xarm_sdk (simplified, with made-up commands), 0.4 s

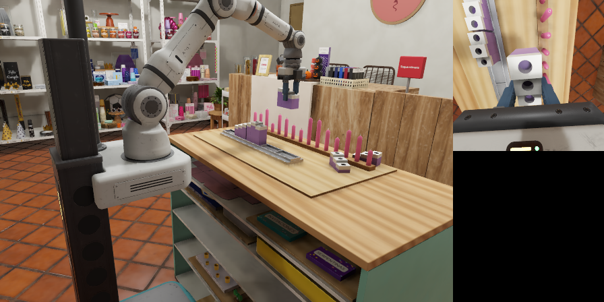R 683 9 217, 0 0 -100, 100 -6 0, 40. Base. Camera -263 -933 409, 53 79 -31, 83 -55 1
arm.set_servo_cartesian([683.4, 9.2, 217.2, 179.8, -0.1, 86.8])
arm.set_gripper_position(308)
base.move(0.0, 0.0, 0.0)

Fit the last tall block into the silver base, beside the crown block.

arm.set_servo_cartesian([589.9, -27.7, 226.5, 180.1, -0.1, 86.8])
arm.set_gripper_position(0)
